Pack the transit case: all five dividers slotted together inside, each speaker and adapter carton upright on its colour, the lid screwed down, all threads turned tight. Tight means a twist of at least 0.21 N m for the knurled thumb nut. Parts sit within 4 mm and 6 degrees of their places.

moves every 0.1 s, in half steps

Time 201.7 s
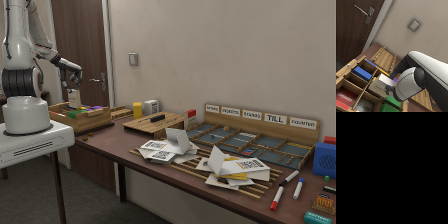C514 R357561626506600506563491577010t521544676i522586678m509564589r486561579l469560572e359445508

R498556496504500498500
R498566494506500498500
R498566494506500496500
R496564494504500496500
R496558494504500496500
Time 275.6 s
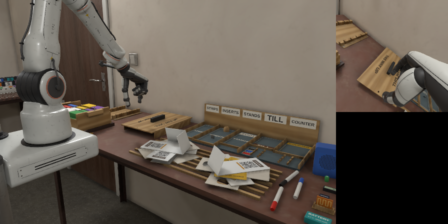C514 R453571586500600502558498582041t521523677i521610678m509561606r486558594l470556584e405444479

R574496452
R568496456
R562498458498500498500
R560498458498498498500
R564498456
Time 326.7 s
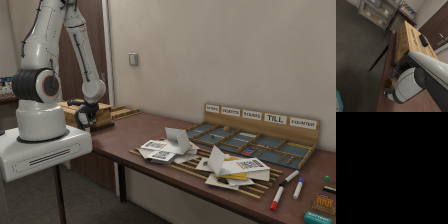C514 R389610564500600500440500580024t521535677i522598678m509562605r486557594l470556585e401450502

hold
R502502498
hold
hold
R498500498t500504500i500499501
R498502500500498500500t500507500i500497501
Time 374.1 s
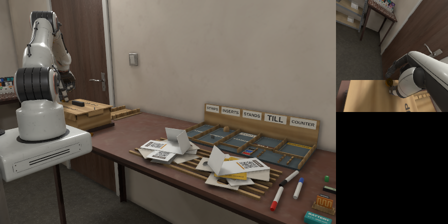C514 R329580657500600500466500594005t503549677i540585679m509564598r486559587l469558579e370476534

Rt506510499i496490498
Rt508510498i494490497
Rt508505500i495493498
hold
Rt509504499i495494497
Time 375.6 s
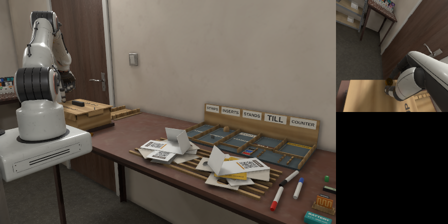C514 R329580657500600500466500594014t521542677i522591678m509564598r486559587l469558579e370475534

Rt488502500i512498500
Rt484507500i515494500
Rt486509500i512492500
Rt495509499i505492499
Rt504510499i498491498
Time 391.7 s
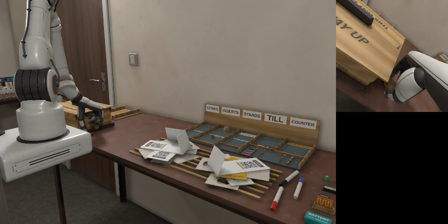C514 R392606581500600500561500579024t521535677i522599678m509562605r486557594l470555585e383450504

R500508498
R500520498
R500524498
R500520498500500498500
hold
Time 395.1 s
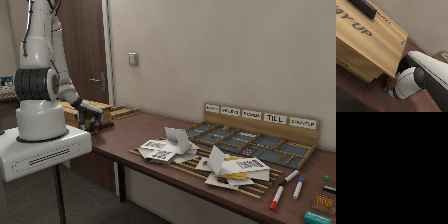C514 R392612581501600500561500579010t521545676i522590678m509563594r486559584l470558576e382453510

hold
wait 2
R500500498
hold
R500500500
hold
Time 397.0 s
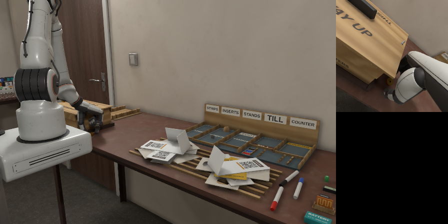C514 R392612581501600500561500579025t521533677i522599678m509561600r486557590l470555580e382453510

Rm499500503r500500503
Rt500501500m499500503r500500502l500500502
Rm500501503r500500502l500501502
hold
Rm500501502
R502492498l501501501
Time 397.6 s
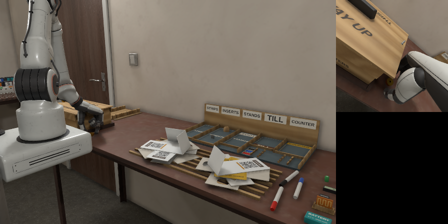C514 R392612581501600500561500579024t522534677i522599678m509561605r486557594l470555584e382453510

R502482498
R500474496
R500474496500500502500
R500480498
hold
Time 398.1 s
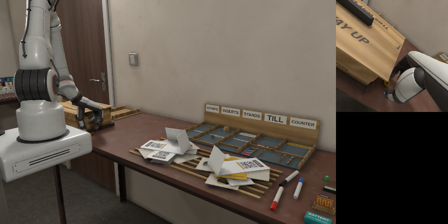C514 R392606581500600500561500579024t522534677i522599678m509561605r486557594l470555584e383450504

hold
hold
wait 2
R502502500
R504506502
R504510502
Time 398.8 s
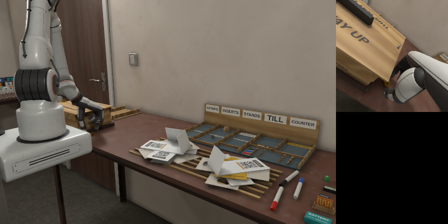C514 R393607581500600500561500579024t522534677i522599678m509561605r486557594l470555584e383450505

R502510500
R502510498
R500508498
R500508498
R500508498
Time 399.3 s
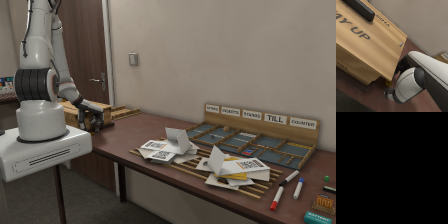C514 R393610581500600500561500579024t522534677i522599678m509561605r486557594l470555584e382452508

R502508498
R502506498
hold
R500502498
R500502498
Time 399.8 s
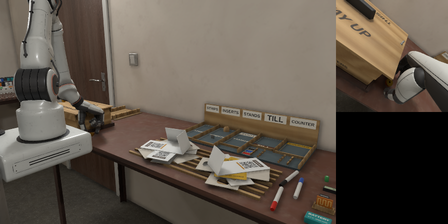C514 R393612581500600500562500579024t522534677i522599678m509561605r486557594l470555584e382453510

R500502500
R500498498
Ri499500500
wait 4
Rt500505500i500495500
hold
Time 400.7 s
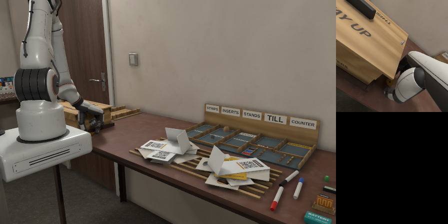C514 R393612581500600500561500579021t522537677i521596678m509561605r486557594l470555584e382453510

R502496500t500505500i500495500
Rt500504500i500495500
R500498498t500504500i500495500
Rt499504500i500495500
Rt499504500i500494500
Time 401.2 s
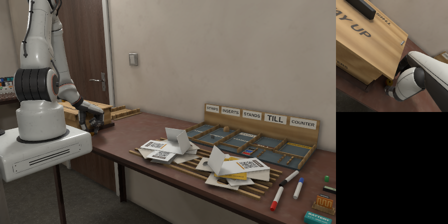C514 R393611581500600500561500579011t521543677i522590678m509561605r486557594l470555584e382453510

Rt500504500i501494500
Rt501502499i501497499m500500499r500500499
Rt502507498i501494498m500500497r500501497l500500498
Rt502511497i501491497m500499495r500500496l501500496
Rt501510497m500500495r500500496
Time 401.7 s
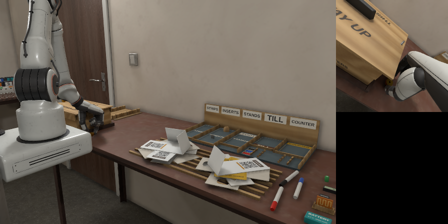C514 R393611581500600500561500579009t521544676i522587678m509561602r486557591l470556582e382453510

R502494498t501511497i501490497m500500495r500500496l501501496
R500476498m500500495r500500496l501501496
R500454498t501510498m500500496r500501496
R500428500m500500496r500501496l500501497
R502406502500504498500m500500496r499501496l500501497
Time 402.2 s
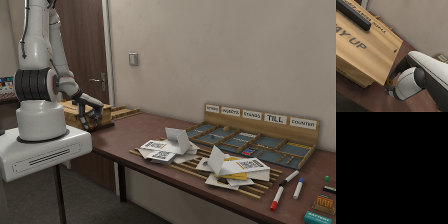C514 R393599582500600501562499579009t521544676i522587678m509562595r486558584l470557576e383448500

R502396506500508498500m500500496r499501496l500501497
R500392512498514500500m500501496l500501497
R500400520498524502500r500502498l500501498
R500412528498532502500m500502498r500502498
R500438530498534500500
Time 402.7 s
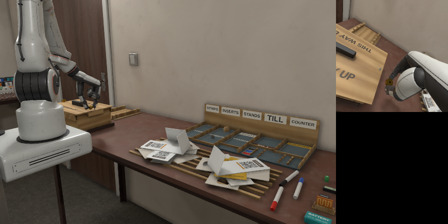C514 R393573587500600501577499564010t521544676i522587678m509564590r486560580l469559573e385443483

R500460532498536500500r499502499l500501499
R500482532498538500500
R502490534498538500500
R502498532500538500500
R502498532500538500500
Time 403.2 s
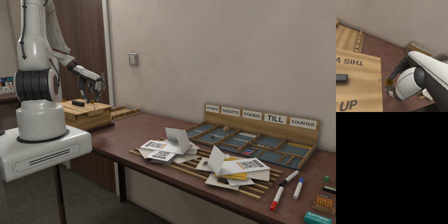C514 R393570596500600500595500532010t521544676i522587678m509564589r485561580l469560572e382446495

R502498530500534498500
R502498528500532498500
R502500522500524500500
R502500514500516500500
R502498504500508500500
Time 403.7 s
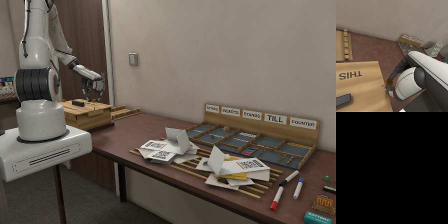C514 R393570603501600500600499509010t521544676i522587678m509564589r485561580l469560572e379452507

R500498500
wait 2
R500500498
R500504496502500500500
R502508496
R502510496t502510497
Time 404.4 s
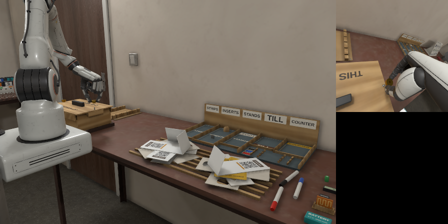C514 R393571602501600500600499509010t521544676i522587678m509564589r485561580l469560572e379452508

R502508498
R500508498
R500508498
R500510498
R502508498
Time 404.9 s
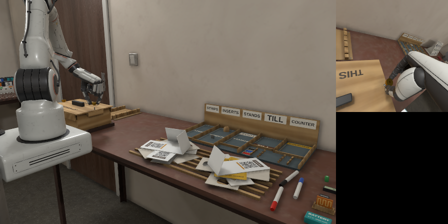C514 R393574603501600500600499509010t521544676i522587678m509564589r485561580l469560572e379453509

R502508498
R500508498
R500510498
R500510498
R502508496
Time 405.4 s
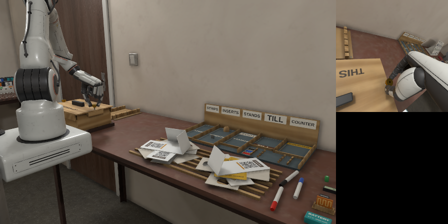C514 R393577603501600500600499509010t521544676i522587678m509564589r485561580l469560572e378454511

R502508496
R502508498
R500508498
R500506498t503510498i501491498
R502504498
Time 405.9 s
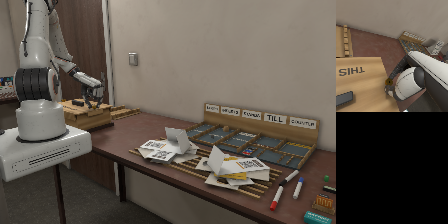C514 R393579602501600500600499509010t521544676i522587678m509564589r485561580l469560572e378454512

R502498498
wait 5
Rt501506498i501494498m500500501r500500501l500500501
Rt500497500i500503500m500500503r500499502l500499502
Rt499495500i501505500m500499504r500499503l501499503
Rt493497500i506503500m500500504r500499503l501499503
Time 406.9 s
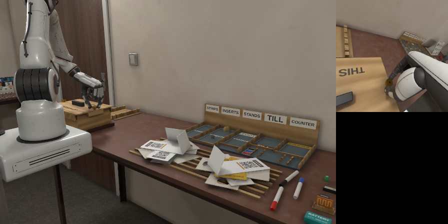C514 R393579602501600500600499509014t521541676i522589678m510564592r485560582l468559574e378454512

Rt487502500i513498500m500500503r500500503
Rt483507500i515493500m500500503r500500503l501500502
Rt488509500i512492500
Rt496509500i504492500m500500502
Rt504510499i497491498r500499501l500500501
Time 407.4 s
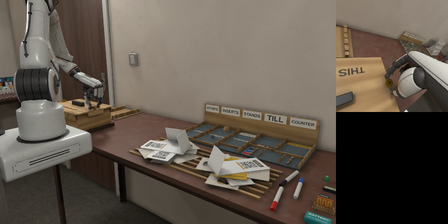C514 R393579603501600500600499509003t503548677i541582678m509563596r486560586l469559577e378454512

Rt508510499i494490497m500500501
Rt509506500i495492498m500500501r500500501
Rt508505500i495493498r500500501l501500501
Rt509504499i495494497m500500501
R500498496500500502500t510504499i494494497r500500501
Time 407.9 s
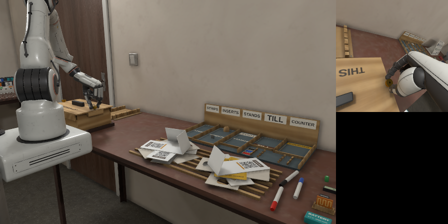C514 R393579603501600500600499509001t506550677i536581679m509563598r486559587l469558578e378454512

Rt512505498i494494497
R500498498t513505498i493493497
Rt513507498i493492497
Rt512508498i494491497
Ri496491497m500500501
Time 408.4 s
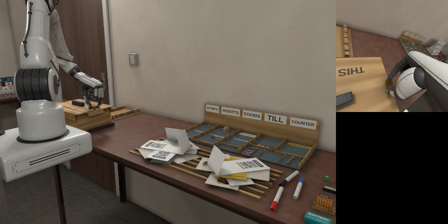C514 R393579602500600500600500509009t517544677i525586679m509563598r486559588l469558579e378454512

Rt505499499i497501499
Rt503496499i499503499
Rt502495500i500504500
Rt497497500i504502500
Rt489501500i510499500
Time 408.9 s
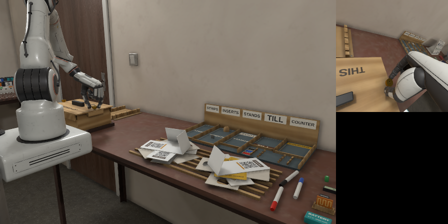C514 R393579603500600500600500509016t521539677i524590678m509564599r486559588l469558579e378454512

Rt484506500i515495500
Rt485509500i514492500
Rt492509500i507492500
Rt501509500i499491499
Rt507510499i494490498r500500501
